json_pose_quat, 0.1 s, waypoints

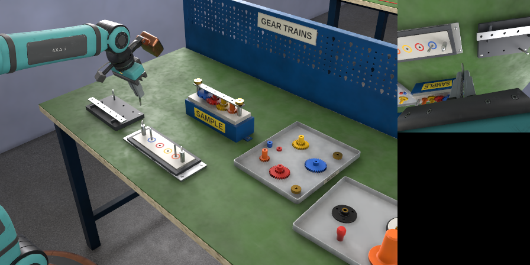R 580 -137 147, 31 -9 -95, 30 95 1, 4. Camera -459 -861 834, 74 37 -56, 42 -91 -5
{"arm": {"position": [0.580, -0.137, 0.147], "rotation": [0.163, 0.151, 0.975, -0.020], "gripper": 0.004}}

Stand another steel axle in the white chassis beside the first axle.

{"arm": {"position": [0.547, -0.185, 0.146], "rotation": [0.161, 0.201, 0.966, -0.033], "gripper": 0.000}}
